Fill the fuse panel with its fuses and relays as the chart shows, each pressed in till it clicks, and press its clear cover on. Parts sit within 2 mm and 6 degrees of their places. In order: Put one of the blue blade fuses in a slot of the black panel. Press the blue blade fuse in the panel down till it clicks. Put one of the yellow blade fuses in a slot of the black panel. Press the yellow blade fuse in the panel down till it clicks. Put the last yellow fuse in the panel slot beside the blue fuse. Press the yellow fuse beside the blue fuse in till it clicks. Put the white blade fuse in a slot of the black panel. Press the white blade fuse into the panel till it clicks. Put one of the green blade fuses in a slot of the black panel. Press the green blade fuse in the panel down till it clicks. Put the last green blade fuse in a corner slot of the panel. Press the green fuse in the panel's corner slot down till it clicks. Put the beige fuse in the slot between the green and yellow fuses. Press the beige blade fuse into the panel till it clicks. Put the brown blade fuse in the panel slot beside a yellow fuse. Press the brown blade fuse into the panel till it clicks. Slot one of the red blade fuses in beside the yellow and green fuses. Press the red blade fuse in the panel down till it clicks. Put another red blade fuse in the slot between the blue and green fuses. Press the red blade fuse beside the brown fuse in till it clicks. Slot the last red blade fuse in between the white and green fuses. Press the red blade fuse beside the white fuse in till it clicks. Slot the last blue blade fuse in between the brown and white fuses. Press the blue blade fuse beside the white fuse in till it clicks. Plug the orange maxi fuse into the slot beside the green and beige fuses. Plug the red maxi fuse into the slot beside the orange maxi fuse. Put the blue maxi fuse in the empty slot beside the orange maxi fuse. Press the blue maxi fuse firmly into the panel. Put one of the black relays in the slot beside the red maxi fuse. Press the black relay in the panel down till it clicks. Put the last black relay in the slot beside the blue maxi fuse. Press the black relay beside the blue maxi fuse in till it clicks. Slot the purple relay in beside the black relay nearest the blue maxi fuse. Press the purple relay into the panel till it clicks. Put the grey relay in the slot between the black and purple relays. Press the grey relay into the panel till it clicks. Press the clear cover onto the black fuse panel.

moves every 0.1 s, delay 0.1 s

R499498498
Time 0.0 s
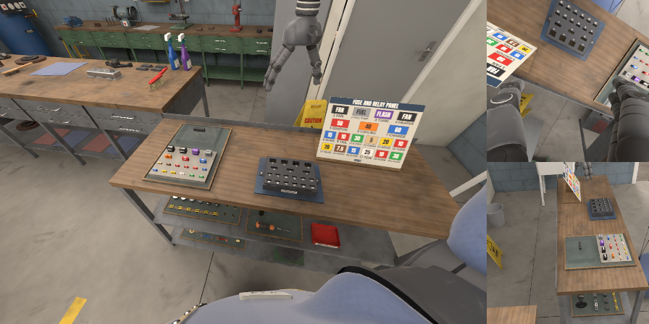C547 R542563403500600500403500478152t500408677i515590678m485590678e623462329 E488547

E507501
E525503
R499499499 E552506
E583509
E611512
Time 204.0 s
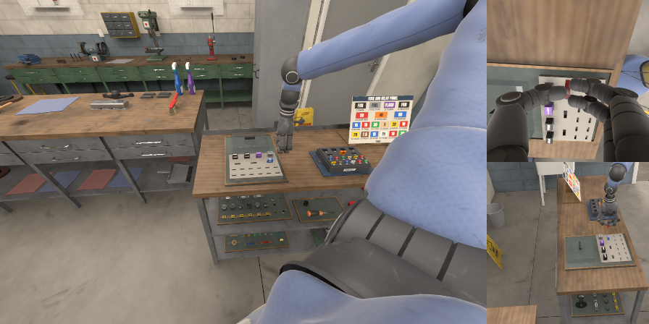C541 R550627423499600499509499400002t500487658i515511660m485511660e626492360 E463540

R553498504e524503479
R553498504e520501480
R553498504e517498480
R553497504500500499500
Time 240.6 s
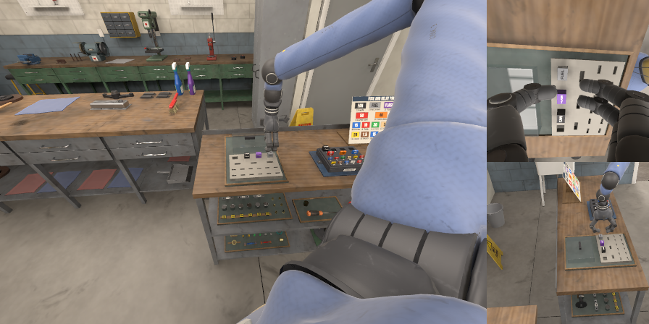C541 R528630431502600495509495401034t500471659i515527660m485527660e601488375 E463540

R451500498
R460509498
R471518499
R485520500
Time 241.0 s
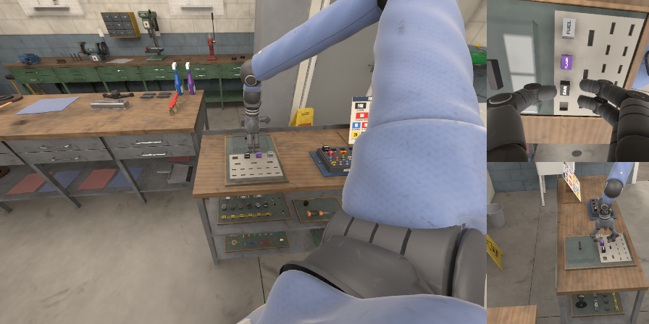C541 R506633430501600496510496401034t500471659i515527660m485527660e582487383 E463540

R495516500
R500508499
hold
hold
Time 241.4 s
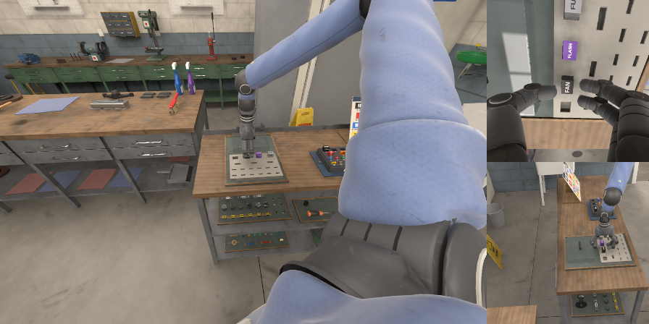C541 R504639430500600496510496401034t500471659i515527660m485527660e581490384 E463540

hold
hold
hold
hold
R501499498
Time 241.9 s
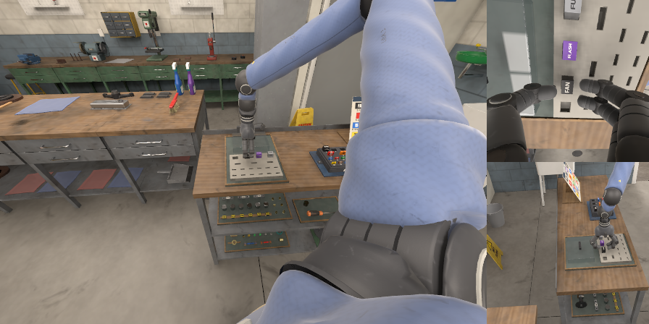C541 R504639430500600496510496401034t500471659i515527660m485527660e581490384 E463540

hold
hold
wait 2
R500499500
R500503500
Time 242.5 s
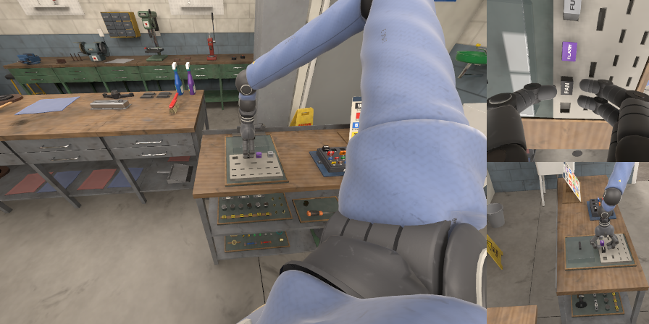C541 R504639430500600497510497401034t500471659i515527660m485527660e581490385 E463540

R500506499
R500506498
R499504498
R499504498
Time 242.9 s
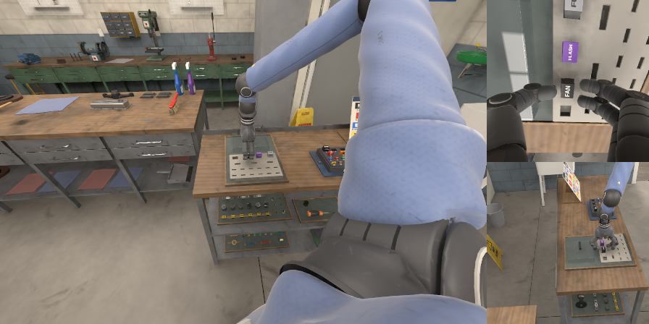C541 R504642430500600496510496401034t500471659i515527660m485527660e580491386 E463540

R500504498
R500502499
R500500499
hold
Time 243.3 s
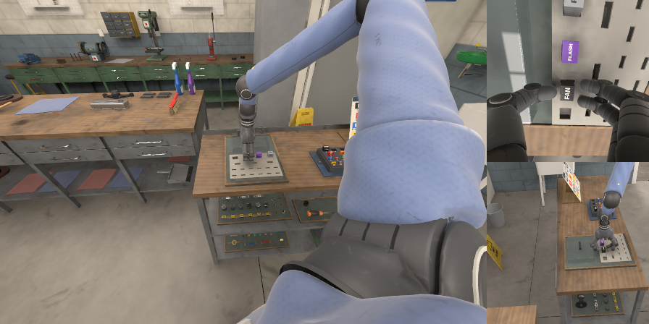C541 R504644430500600497510497401034t500471659i515527660m485527660e580492386 E463540

Rt500504500i500495500m500495500
hold
Rt500504500
Rt500503499i500495500m500495500
Rt500503499i500495500m500495500
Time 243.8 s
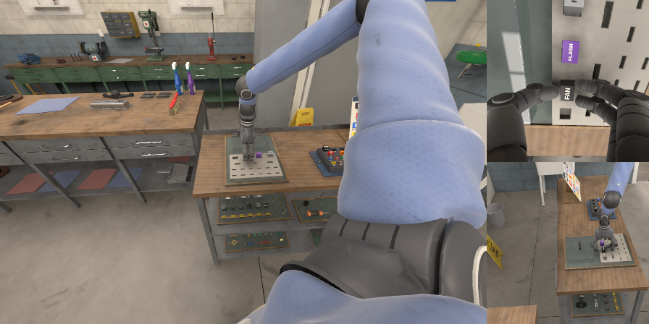C541 R504644430500600497510497401025t500475659i515523660m485523660e580492386 E463540

Rt500503500i500495500m500495500
Rt500503500i500495500m500495500
Rt500499500i500499500m500499500
Rt500502498i500498498m500498498
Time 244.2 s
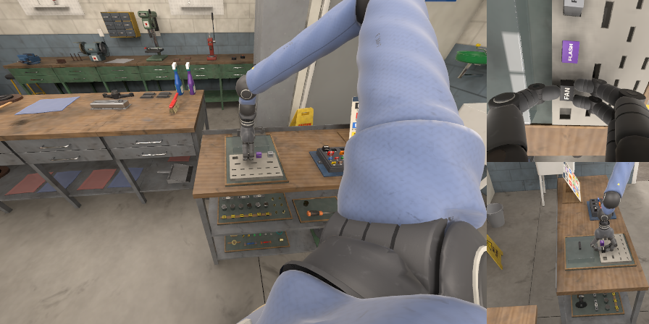C541 R504644430500600497510497401019t500477659i515518660m485518660e580492386 E463540

Rt500506496i500496497m500496497
Rt500509496i500494497m500494497
hold
Rt500508497i500493498m500493498
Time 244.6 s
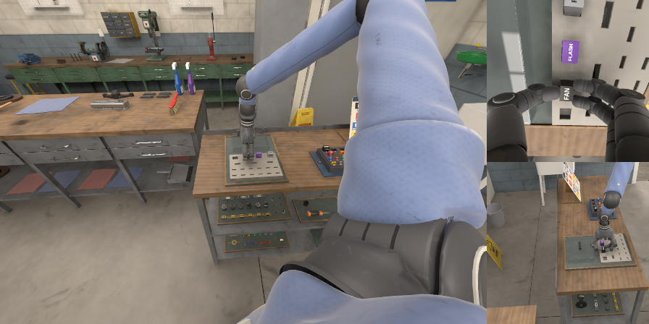C541 R504644430500600496510496401017t500478657i515518659m485518659e580492386 E463540

hold
hold
hold
R500491498
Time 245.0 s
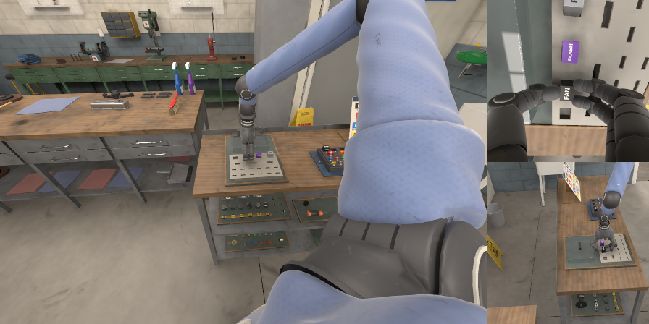C541 R504644430500600497510497401017t500478658i515518660m485518660e580492386 E463540

R500484498
R500475498
R501468499
R507465499
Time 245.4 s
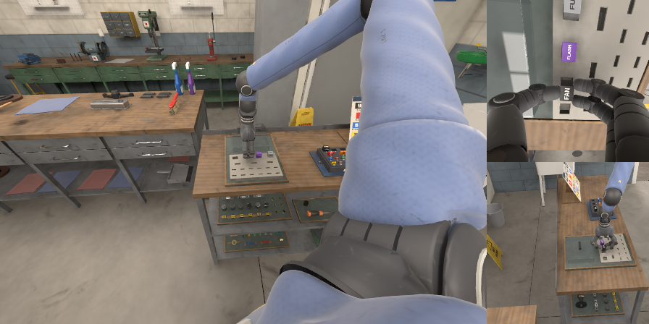C541 R504638430500600497510497401017t500478658i515518660m485517660e582489384 E463540

R516468500
R530480501500501499500e526499489
R542492502
R550498503
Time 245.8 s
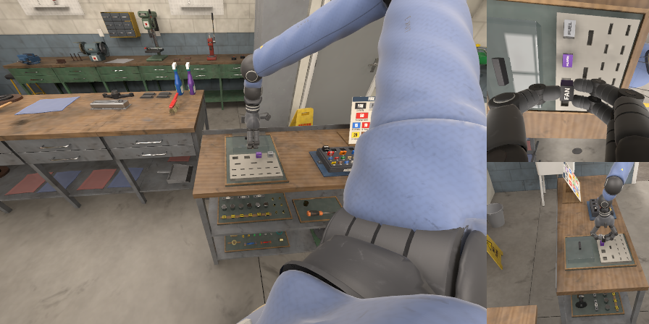C541 R514626431500600497509497400017t500478658i515518660m485517660e595485377 E463540

R553498503
R555498502
R554498502
R555498503
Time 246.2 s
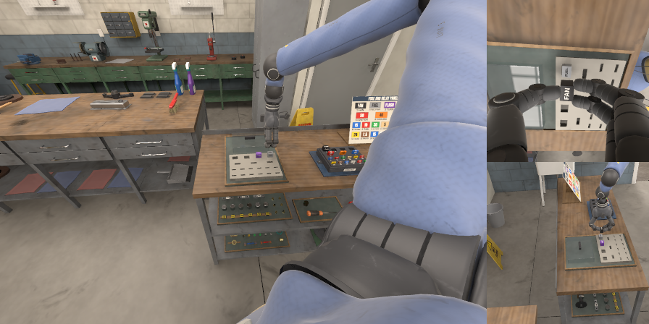C541 R537626433500600497509497400017t500478658i515518660m485517660e612489369 E463540

R555498503
R555498503
R555497503
R555497503
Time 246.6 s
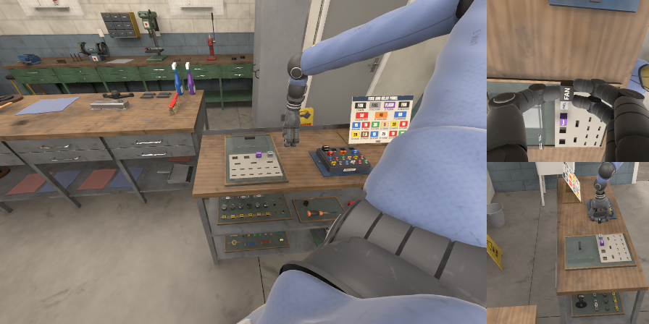C541 R557626435499600496509497400017t500478658i515518660m485517660e623492363 E463540

R555498503
R555498503
R555497503
R555497503
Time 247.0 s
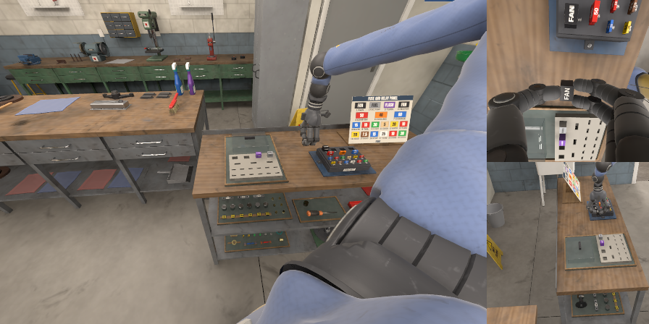C541 R584626437499600496509496400017t500478658i515518660m485517660e636493352 E463540

R556497503
R556497503
R555498502
R554498502
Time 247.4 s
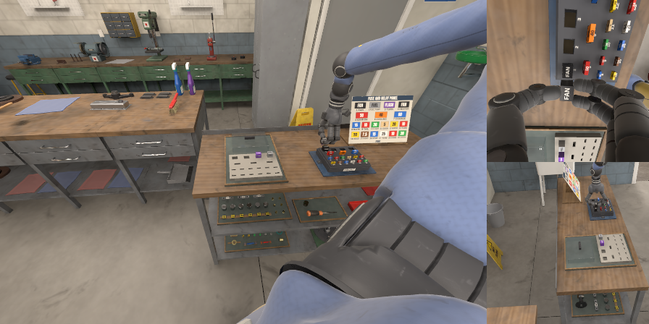C541 R608626440500600496509496400017t500478658i515518660m485517660e640492346 E463540

R554498502
R554497503
R552499503
R544504502
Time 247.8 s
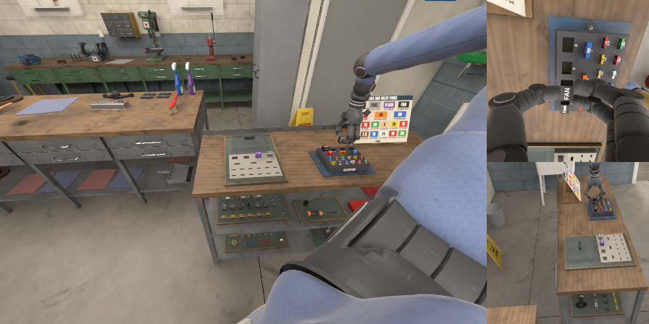C541 R631626442500600496509496401017t500478658i515518660m485517660e642491343 E463540

R535511501
R521515500
R508515499i500492497m500492497
R501509498
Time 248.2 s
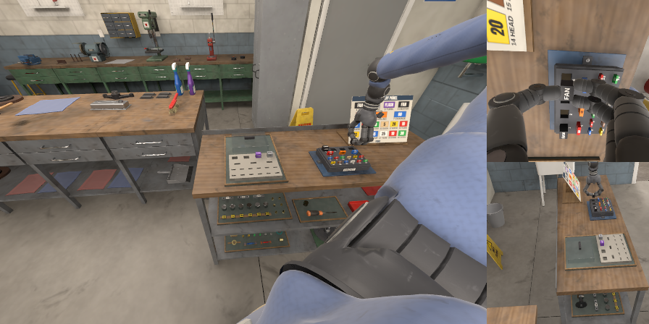C541 R644631443500600496509496401017t500478658i515518660m485517660e643494344 E463540

R499501498
hold
hold
hold
